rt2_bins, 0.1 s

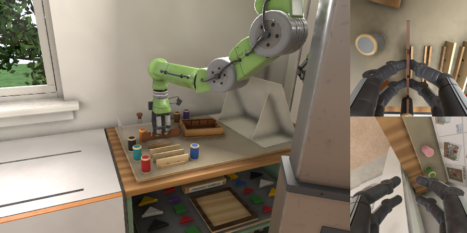R 709 -52 250, 22 20 -96, -27 95 14, 24, tips 18 -20 147, 18 20 147, -18 20 147, -18 -20 147. L 289 542 76, 0 0 -100, -80 -60 0, 0, tips 18 6 146, 18 -8 146, -18 -7 146, -18 6 146. Base. Camera -588 233 494, 90 26 -35, 28 -96 1

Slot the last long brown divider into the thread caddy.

0 128 128 128 128 128 128 208 128 128 128 128 128 128 128 128 128 128 128 128 139 118 136 128 128 125 255 128 128 128 128 128 128 128 128 128 128 128 128 128 128 128
